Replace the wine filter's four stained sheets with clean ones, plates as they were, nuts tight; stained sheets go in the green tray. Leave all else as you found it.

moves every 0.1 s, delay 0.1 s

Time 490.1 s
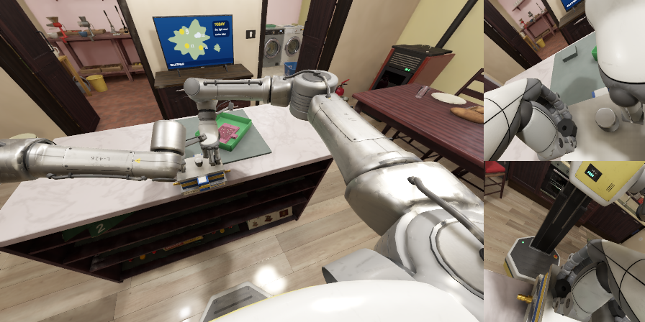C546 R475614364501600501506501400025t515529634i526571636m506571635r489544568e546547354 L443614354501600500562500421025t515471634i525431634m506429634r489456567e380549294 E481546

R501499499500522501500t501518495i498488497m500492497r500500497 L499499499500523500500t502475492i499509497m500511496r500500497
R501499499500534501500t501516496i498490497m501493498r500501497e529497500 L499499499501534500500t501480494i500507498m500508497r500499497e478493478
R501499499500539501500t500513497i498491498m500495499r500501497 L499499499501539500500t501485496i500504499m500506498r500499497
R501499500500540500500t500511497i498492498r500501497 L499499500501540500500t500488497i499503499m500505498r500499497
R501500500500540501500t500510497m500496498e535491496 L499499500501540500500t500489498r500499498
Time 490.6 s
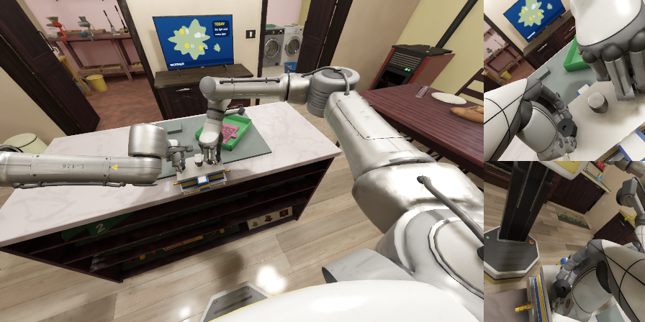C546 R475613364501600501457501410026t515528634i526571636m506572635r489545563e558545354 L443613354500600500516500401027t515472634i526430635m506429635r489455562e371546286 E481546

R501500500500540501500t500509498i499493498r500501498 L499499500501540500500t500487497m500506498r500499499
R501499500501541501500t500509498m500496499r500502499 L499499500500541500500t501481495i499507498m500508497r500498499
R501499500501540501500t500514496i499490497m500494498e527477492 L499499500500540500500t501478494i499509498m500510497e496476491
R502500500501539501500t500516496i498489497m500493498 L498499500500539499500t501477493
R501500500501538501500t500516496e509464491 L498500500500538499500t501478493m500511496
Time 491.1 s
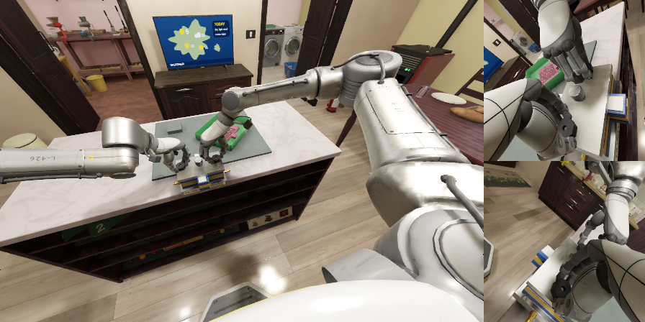C546 R475613365501600501408502461026t515529634i527571636m507572635r489547560e574536351 L443613354499600500446500416026t515471634i525430635m507429635r489453560e365539277 E481546

R501499500501535501500t500516496 L498499501501534499500t501479494m500511496
R502499499500531501500t500515496e508490495 L498499502501531500500t500481495e508497510
R501500499500531501500t500514496e518522500 L499499502501532501500t500483495i499508497m500510496
R501500499500535501500t500513497i498490498 L499499502500536500500t500484496i499508498m499509497
R501499499501539501500t499512497m500494498 L500499501500539500500t500485496i499508498
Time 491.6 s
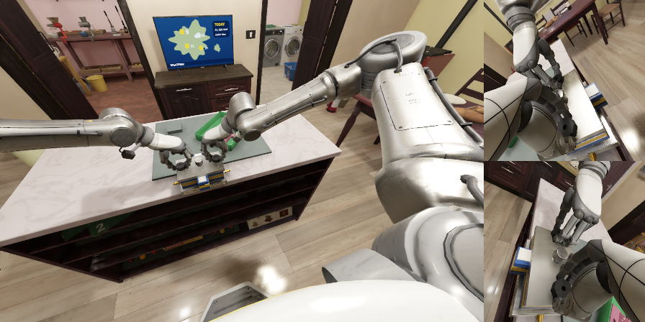C546 R475613365502600500402501521026t515529634i526572636m507572635r489547560e580528348 L442613354500600501408500462026t515471634i526429635m507428635r489453560e368531280 E481546

R501500499501540501500t499511497i498490497 L500499501500541500500t500484496
R501500499501540501500t499510498i498491498m500495498 L500499502500541500500t500484496
R501499499501540501500t499509498i498492498 L500499502500541500500t500485496e527519529
R501499499501541501500t499509498 L500499501500541500500t500485496
R500500499501541500500t499509498m500496499e466508509 L501499501500541501500t500486497
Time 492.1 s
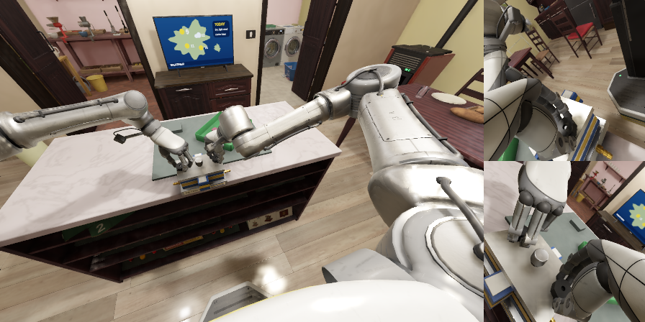C546 R475613365500600500440500580027t515528634i526571636m507572635r489547560e580543350 L442613354501600501405500532026t515470634i526428635m506428635r489453560e376545290 E481546

R500499499500540500500t499508498 L501499501500541501500t499487497
R500499499500540500500t499508498i499493498e461501507 L501499501500541501500t499487497e538500528
R501499499501534499500t499505499i499496499m500498499e464497505 L502499501500535500500t500493498i500505499m501505498
R500499498501520499500t500501500i499500500m499500500 L502499500500521500500t500499500i500501500m500501500
Rt500501500i499501500m500501500 L501499499500508501500t500501500i500501500m500499500
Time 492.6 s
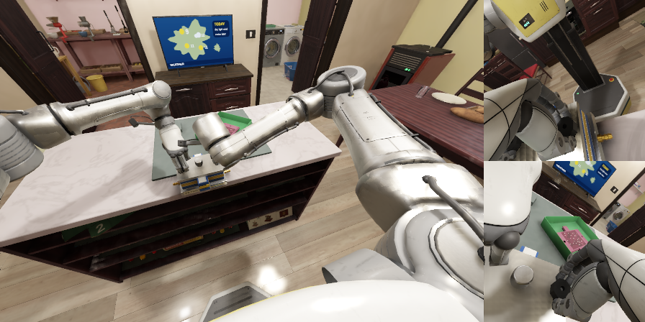C546 R476613364500600501500499600027t515527634i527570636m508571635r489547560e563544353 L443613354502600500444501583027t515471634i525427636m506429635r489453560e390547302 E481546

R499499499500500499500t500499500i499502500m500502500 L499499499501500501500i500500499e503498502
R499500499500496499500m500502500 L499500499501496500500t500501500m500498500e501496502
R499500499500494500500t500499500i500502500m500502500 L499500499500494500500t500501500i500500499m500498500e500498500
R499500499500485500500t499496500i500504500m500505500 L499500498500485500500t499504500i500497500m500495500
R500499499500467500500t499492500i500509500m500507500r500498505e529495495 L500499498500466500500t499506500i500494501m501493500r500502505
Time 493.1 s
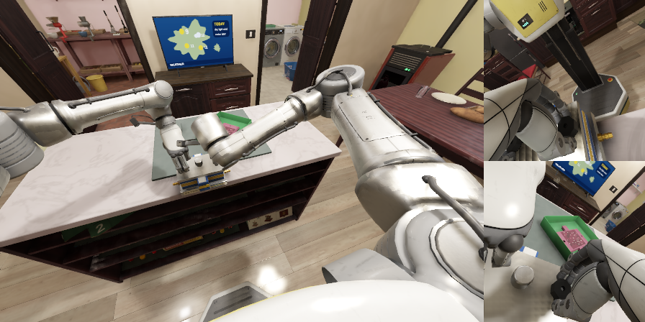C546 R475613364500600500495500600032t514526634i526574636m507574635r489547560e562544354 L443613354500600500440500580031t515473634i525425635m506426635r489453560e391546302 E481546

R500499499500452500500t499494500i500507500r500497507 L500499498500451500500i500494501r500503507
R501498498500446500500t500499500i500503499r500497507e544491490 L500498498500445499500i500497500r500503507e462491469
R502499498500445500500r500499505 L500498498501444499500r500501506
R502499499500445500500r500500504e523477491 L500499499501444499500t500501500e471474467
R501499500499450501500 L500499499501450498500
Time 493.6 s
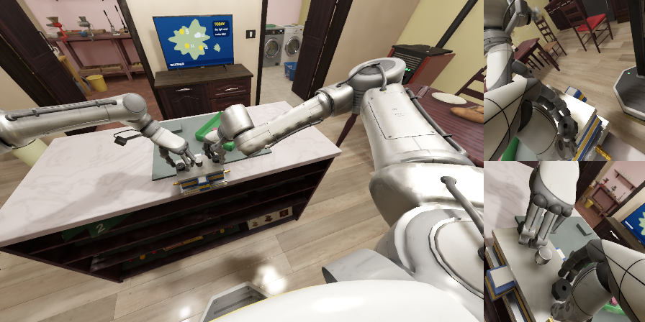C546 R475614364502600501420501560043t514521634i526580635m507581635r489544569e580540350 L442614354499600500400499504043t514478634i525419635m507419635r489456569e375541289 E481546

R500498500499460501500 L500498499501460498500r500500501e493467484
R500499500499469501500e480459497 L500499499501469499500
R501498500500473501500 L500499499501472499500e505470495
R500497501500474500500e485490501 L501499497501472499500e497492493
R499498499500472500500e498529508 L502499496500471500500e485523490
